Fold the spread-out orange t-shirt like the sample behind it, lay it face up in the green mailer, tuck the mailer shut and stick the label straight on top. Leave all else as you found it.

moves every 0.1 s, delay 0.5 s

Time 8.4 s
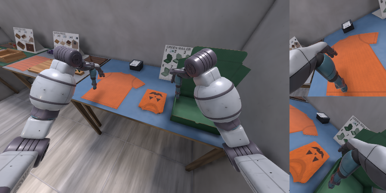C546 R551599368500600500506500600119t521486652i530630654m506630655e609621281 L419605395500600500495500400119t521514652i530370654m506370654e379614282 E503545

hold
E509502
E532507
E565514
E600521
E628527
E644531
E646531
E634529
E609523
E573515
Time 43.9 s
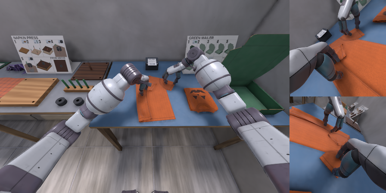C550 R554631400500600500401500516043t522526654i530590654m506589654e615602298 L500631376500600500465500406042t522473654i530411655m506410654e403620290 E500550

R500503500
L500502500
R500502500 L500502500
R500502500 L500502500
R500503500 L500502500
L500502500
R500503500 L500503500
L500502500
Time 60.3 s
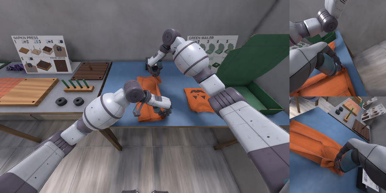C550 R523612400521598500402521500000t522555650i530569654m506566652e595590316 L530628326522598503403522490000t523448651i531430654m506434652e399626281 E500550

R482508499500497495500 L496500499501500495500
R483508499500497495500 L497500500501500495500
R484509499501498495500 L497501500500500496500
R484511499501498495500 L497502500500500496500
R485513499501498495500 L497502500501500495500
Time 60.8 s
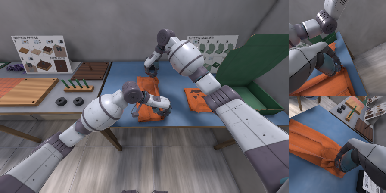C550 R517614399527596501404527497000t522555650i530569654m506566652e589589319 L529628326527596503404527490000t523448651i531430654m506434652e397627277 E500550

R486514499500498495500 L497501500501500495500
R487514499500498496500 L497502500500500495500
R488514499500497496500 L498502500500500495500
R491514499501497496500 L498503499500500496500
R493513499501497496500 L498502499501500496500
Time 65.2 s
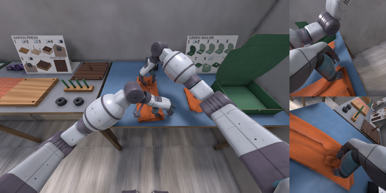C550 R510628396518598502402518491042t521527653i530590654m506589655e588598314 L530630326518598502402518490042t521473653i530410654m506410654e400625282 E500550

R482500498499501506500 L487495499499500505500
R476500499500501505500 L486495498500500504500
R472499500500501504500 L484495498500500503500
R472499500500501502500 L482497498500500502500
R472499499500501501500 L478499498
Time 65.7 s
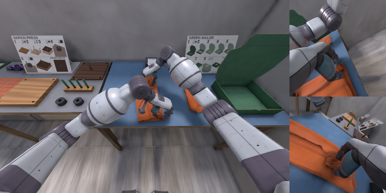C550 R508629395496600500400496493042t521527653i530590654m506589655e590605309 L526629325501600500401501490042t521473653i530410654m506410654e402620290 E500550

R471500499 L476500498499500501500
R473499499500501500500 L476500498
R476499500500501500500 L478500498499500501500
R483498500 L482499498500500501500
R488496500501501500500 L488497499
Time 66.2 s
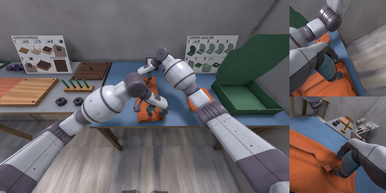C550 R494629394490599499401490495042t521527653i530590654m506589655e583607310 L516628324496600500401496490042t521473653i530410654m506410654e396617289 E500550

R493492500501501499500 L492493499500500501500
R494489500500500498500 L494490500
R495487500 L495487500
R496487500500500499500e500491506 L496488500
R498488500 L497488500
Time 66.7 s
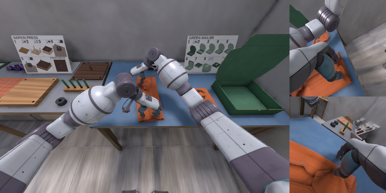C550 R485628394490600499401490496042t521527653i530590654m506589655e577607312 L507627323495600500401495490042t521473653i530410654m506410654e388615285 E500550

R499490500500500499500 L499490500
R500494500 L500493500
L500496500
R500498500
hold
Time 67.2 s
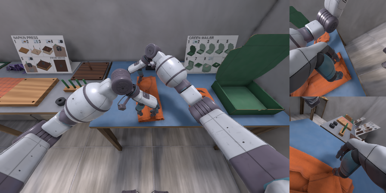C550 R483621394492600500400492496042t521527653i530590654m506589655e576603314 L505621323494600500401494490042t521473653i530410654m506410654e386612287 E500550

R500499500
hold
hold
R502500501500501500500t500501500m500499500 L498499502500499500500t500498500i500502500m500502500
R505499501500502500500t500505500i500498500m500498500 L495498504500498500500t501496500i500501500m500501500
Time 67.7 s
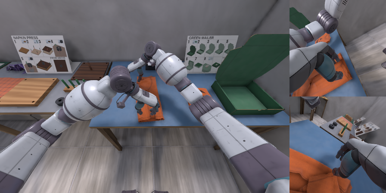C550 R482620394493600499400493496042t521527653i530590654m506589655e576602315 L505619323494600500401494490042t521473653i530410654m506410654e386611288 E500550

R509497502500504499500t500502500i500499500 L489495508500496499500t500499500i500500501
R513496503500506499500t500502500 L484493513500494499500t500499500i500499500
R519494505500509498500t500499500i500499500 L479490519501491498500t500495499i500504499m500502499
R523493506500511498500 L476489524501489498500t500501500i500502500m500501500
R526492507500512498500 L474490529501487498500t500501500
R527493508500513498500 L475491533501486498500
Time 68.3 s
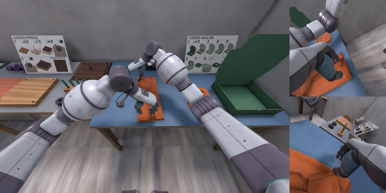C550 R485619395494600500400494500038t522530653i530588654m506587655e577602315 L502618325495600499401495486039t521471653i530411655m506412654e385611287 E500550

R527494508499514498500 L479495537501485498500
R526496508499515498500 L483497541501485499500
R524498508500514498500 L487500543500485500500
R524498508500514498500 L489499545501486500500
R524499509500514498500 L490500546501486500500
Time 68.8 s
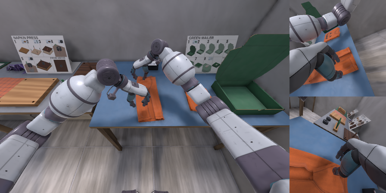C550 R496616398497600500402497518038t522529653i530588654m506587655e585602313 L491614337498600500405498468037t521471653i530413655m506412654e377607283 E500550

R524500509500515499500 L490500546501485500500
R523501509500515500500 L491500546501485501500
R522502510500514500500 L493500546501485501500
R520502510500514500500 L495501544501486501500
R516502510501514500500 L496501543501487500500
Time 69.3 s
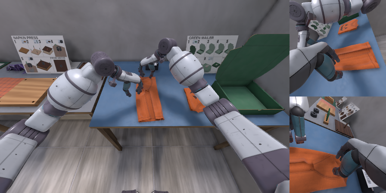C550 R509615402500600500410500544038t522529653i530588654m506587655e593602310 L484613361500600499417500444038t521471653i530413655m506412654e378605286 E500550

R511502508501515500500 L500504541501488500500
R506503507500514499500 L504506541501490500500
R502506507500514499500 L510511541501491501500
R499510507500514500500 L513514541502491501500
R498513506501514500500 L517516538502491501500
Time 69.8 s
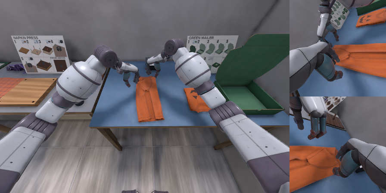C550 R518616406500600500422500563038t522529653i530588654m506587655e598604306 L480613381500600499432499427038t521471653i530413655m506412654e385604293 E500550

R497514505501512500500 L518516534501492500500
R497512505501510499500 L517514528501494500500
R497511504500508500500 L514511522501495500500
R498507503500505500500 L510508514
R499505501500503500500 L507505509501498500500
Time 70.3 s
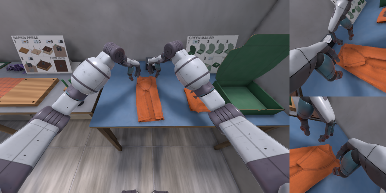C550 R520620410500600500442500582038t522529653i530588654m506587655e597606304 L486619403499600499446499416038t521471653i530413655m506412654e397604302 E500550

R500502501
R500501500 L502501501
hold
hold
hold
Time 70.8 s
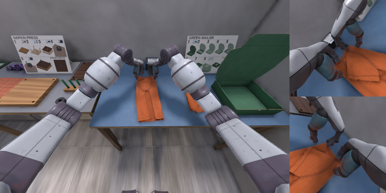C550 R519624412500600500451500587038t522529653i530588654m506587655e595609304 L490623411500600499452499412038t521471653i530413655m506412654e407604307 E500550

R500502500 L501502500
R500504500 L501505501
R499507501 L501508501500501500500
R499509501500499500500 L501510502
R499510501 L502510502
R500509500 L502510502500501500500
R500507500 L501509501
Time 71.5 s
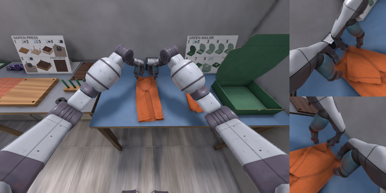C550 R519625412500600500451500587038t522529653i530588654m506587655e595609304 L491624412500600500452500412038t521471653i530413655m506412654e407605307 E500550

R499506500500499500500 L500507501
hold
hold
R500500500 L500500500
hold
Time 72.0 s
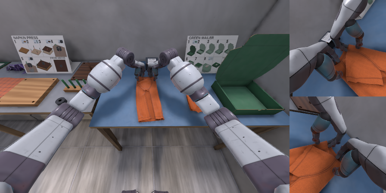C550 R518629412500600500450500587038t522529653i530587654m506587655e594611303 L492629413500600500451499413038t521471653i530413655m506412654e408606306 E500550

hold
R500501500 L500501500
R500502500 L500502500
R500504500 L500504500
R500504500 L500504500
R500505500 L500504500
R500504500 L500504500
R500505500 L500504500
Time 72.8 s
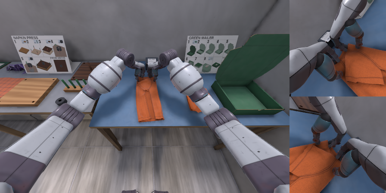C550 R518630413500600500450500586038t522529653i530587654m506587655e594611302 L492630413500600500451500413038t521471653i530413655m506412654e409607306 E500550

R500504500 L500504500
R500504500 L500504501
R500504500 L500505501t500501501
Rt500499500
R500505500
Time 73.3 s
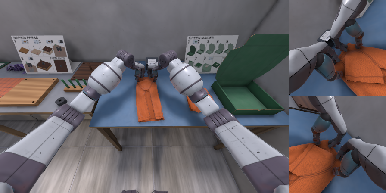C550 R518632413500600500450500586038t522529653i530587654m506587655e594612302 L492632413500600500450500413038t521471653i530413655m506413654e409607305 E500550

Rt500498500 L499505500
Lt500501500
Rt500498501
Rm500501500
L500504501t500502500
hold
